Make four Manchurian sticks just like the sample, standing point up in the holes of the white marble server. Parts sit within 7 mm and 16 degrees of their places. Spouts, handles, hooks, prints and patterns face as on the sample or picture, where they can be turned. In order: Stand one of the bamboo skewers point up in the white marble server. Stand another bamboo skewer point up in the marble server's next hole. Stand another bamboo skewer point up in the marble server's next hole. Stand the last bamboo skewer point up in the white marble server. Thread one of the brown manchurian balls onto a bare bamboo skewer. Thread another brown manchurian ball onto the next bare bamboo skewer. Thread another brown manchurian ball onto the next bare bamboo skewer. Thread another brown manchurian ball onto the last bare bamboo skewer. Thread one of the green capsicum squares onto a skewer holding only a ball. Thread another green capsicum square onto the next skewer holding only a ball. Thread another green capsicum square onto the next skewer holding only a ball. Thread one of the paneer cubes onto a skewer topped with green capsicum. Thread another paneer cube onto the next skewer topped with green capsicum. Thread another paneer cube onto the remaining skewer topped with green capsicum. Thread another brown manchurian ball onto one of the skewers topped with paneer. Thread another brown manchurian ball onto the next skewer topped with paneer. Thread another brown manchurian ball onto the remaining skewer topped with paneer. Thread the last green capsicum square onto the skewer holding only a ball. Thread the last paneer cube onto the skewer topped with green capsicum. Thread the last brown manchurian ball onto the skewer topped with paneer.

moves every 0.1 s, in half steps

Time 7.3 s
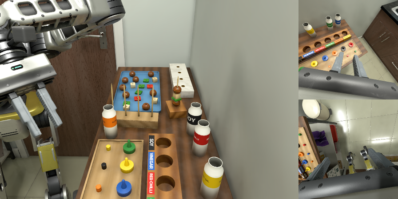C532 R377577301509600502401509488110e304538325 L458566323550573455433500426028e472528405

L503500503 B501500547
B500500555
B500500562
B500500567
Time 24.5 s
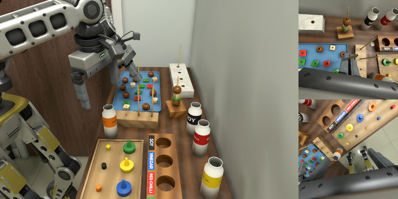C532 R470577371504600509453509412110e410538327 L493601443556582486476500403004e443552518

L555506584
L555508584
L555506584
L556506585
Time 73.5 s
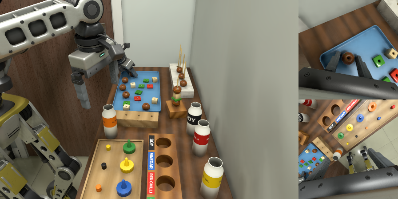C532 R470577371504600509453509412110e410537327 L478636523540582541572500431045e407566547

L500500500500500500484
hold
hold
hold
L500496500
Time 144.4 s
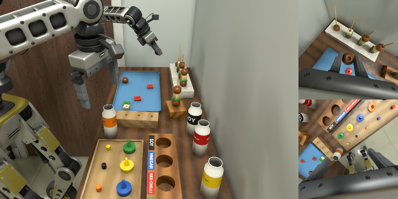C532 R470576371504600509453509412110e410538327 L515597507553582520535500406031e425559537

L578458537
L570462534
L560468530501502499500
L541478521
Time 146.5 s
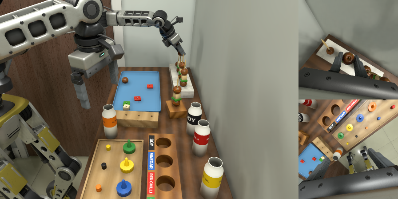C532 R469577371504600509453509412110e410538327 L542605518555581520534500406031e441561521

L500558503
L499556501
L499538501
L499518501
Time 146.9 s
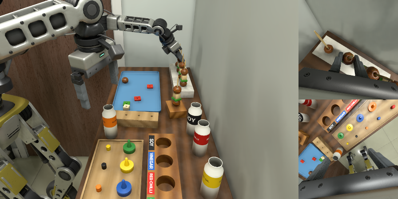C532 R469577371504600509453509412110e410538327 L542613518555581520534500406031e441565521

hold
hold
L500504500499500501510
L496500499499500501509
L479496493
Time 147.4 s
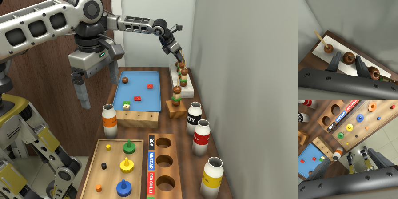C532 R470577371503600509453509412110e410538327 L542613518554582519534500406041e441565521

L457492484
Re500500500 L436496468e462486544
L424502452
L423508436
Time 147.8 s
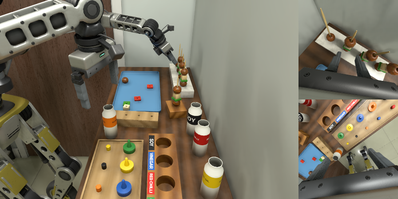C532 R470576371503600509453509412110e410538327 L529612511554582519534500406040e434563530

L425516428
L428520422
L431520422500502503500
L431520419500510503500
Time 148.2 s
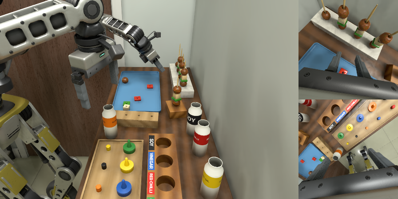C532 R470577371503600509453509412110e410538327 L514616495554582519533500406040e430564533

L431520419500518500500
L432520420500520500500
L432520420499520501500e508498494
L431520419499520501500
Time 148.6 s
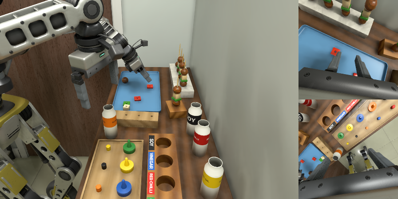C532 R470577371503600509453509412110e410538327 L498620477556582511520500402040e431565532

L431518419500520500500
L431520422500520500500
L435520423500518500500
L442518433500516500500
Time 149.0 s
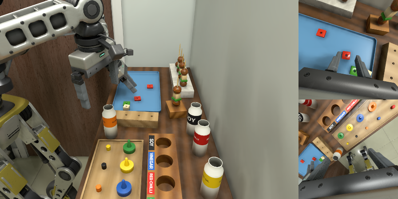C532 R470576371503600509453509412110e410538327 L483624460558582503505500400040e436567528

L453514446500514503500
L474508469499508501500
L491502492
hold
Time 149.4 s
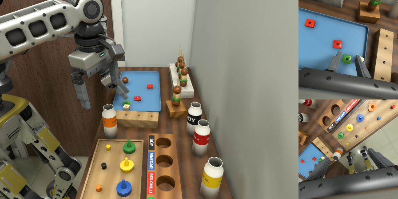C532 R470577371504600509453509412110e410538327 L477626453557582499499499400040e439569524

hold
L501500499
hold
L503508500500502500460
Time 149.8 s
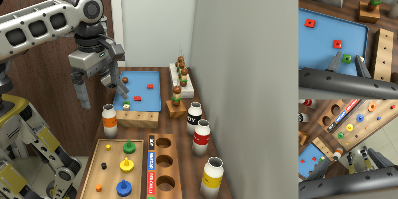C532 R470577371504600509453509412110e410538327 L477626453557582499499499400039e439569524

L506520497
L507528496501502501500e507504490
L503532497
L501528501
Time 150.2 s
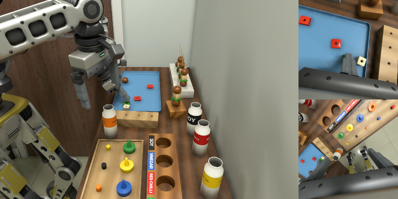C532 R470577371504600509453509412110e410538327 L478632452557582499498500400000e439570523

L500522500
L500514500
L499506501
L497504506500500500500
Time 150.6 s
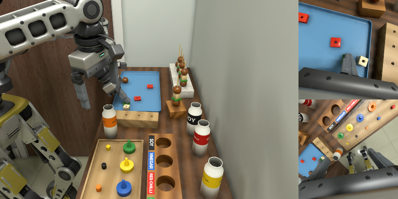C532 R470577371504600509453509412110e410538327 L478634452557582498497500400000e439571523

L497504509
L499504510
L499504510
L497502509
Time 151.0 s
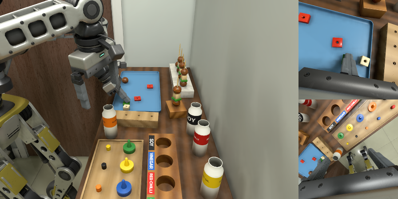C532 R470577371504600509453509412110e410538327 L478634454558582498497500400000e438571524

L499500504
L500494503
L501486501
L500484500
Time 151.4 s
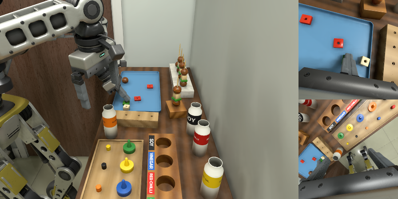C532 R470577371503600509453509412110e410538327 L478632454557582498497500400000e438571525

hold
hold
hold
L497488500500500500540
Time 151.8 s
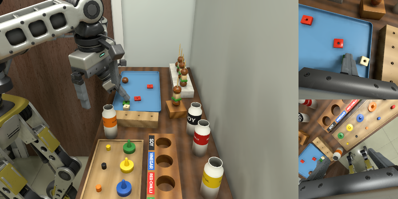C532 R470577371504600509453509412110e410538327 L477632454557582499497500400000e438570525

L494480500500500500540
L497480500500500500538
L499486501
L500492500
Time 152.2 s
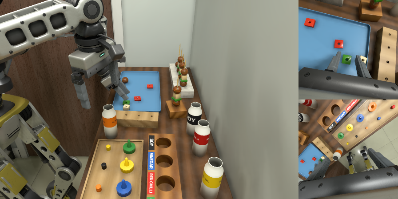C532 R470577371504600509453509412110e410538327 L477628454557582499497500400041e438569525

hold
L500500500
hold
L500502500
L499512501
L497524500
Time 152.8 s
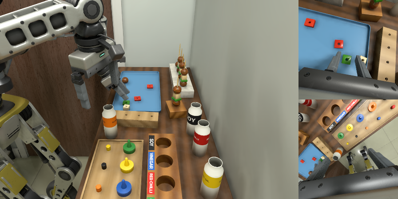C532 R470577371504600509453509412110e410538327 L477629454557582499497500400041e438569525

L497530500
L500530500
L500526500e504502496
L500518500e503502497
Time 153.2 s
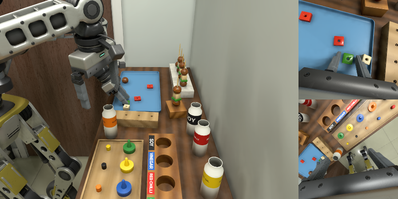C532 R470577371504600509453509412110e410538327 L476635454557582499497500400041e438571524

L500508500e500504500
Le500500500
hold
hold
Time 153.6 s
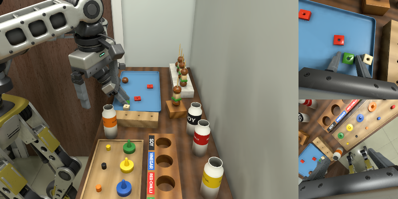C532 R470576371504600509453509412110e410538327 L476636454557582499497500400041e438572524

L500500500500500500484
hold
hold
hold
hold
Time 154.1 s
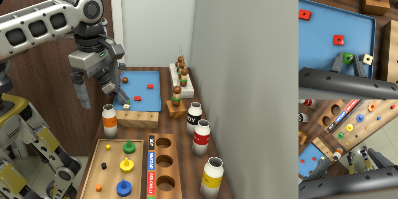C532 R470577371503600509453509412110e410538327 L476636454557582499497500400028e438572524

L500500500500500500496
L500496500
L500476500
L503450503
L513434518500498500500
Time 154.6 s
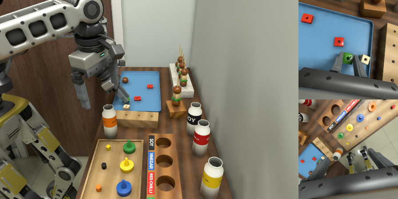C532 R470577371503600509453509412110e410538327 L477631454557582499497500400028e438570525

L526428539
L539436557500496500500
L548448571
L554458580500496500500
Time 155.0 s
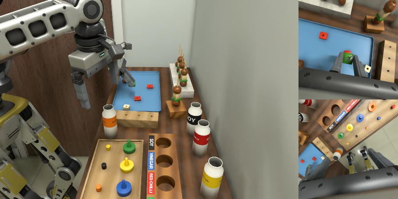C532 R470577371504600509453509412110e410538327 L484617466557582500500500400028e429564534

L555464581500496500500
L555468581501496499500
L555468581501496499500
L555468581499496499500
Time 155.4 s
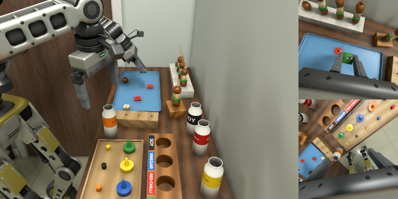C532 R470577371504600509453509412110e410538327 L496609484557582502503500400028e421563540

L555468581500496500500
Re500500500 L555468581501496499500e490488504
L556468580501496499500
L555468581500496500500
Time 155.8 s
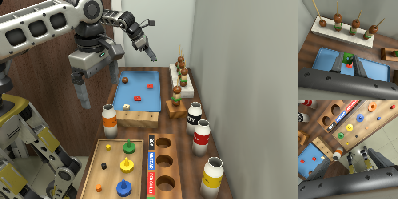C532 R470577371504600509453509412110e410538327 L509602502557582503506500400028e418561541

L555468581500496500500
L555468581
L555468581501496499500
L555468581
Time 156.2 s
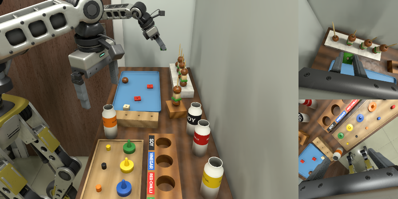C532 R470577371504600509453509412110e410538327 L521596520557582504508500400028e421560539

L552468578501496499500
L546472570
L536478555500496500500
L520488531
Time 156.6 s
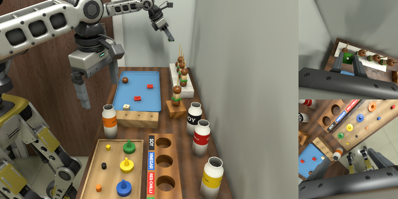C532 R470577371504600509453509412110e410538327 L531589535557582505510499401028e429558534

hold
hold
hold
L531500502
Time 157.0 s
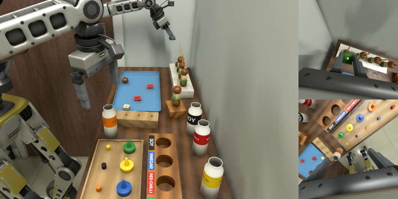C532 R470577371504600509453509412110e410538327 L532589536557582506511500401028e429558533

L559502502
L558518498
L538530501
L517530503501500499500
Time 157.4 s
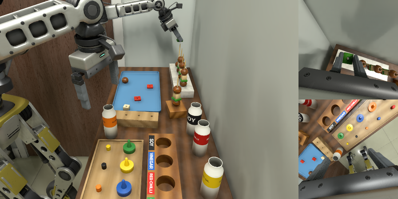C532 R470577371504600509453509412110e410538327 L542592536557582506511500401028e441557522

L506526500
L500524500
L500526500
L499530501
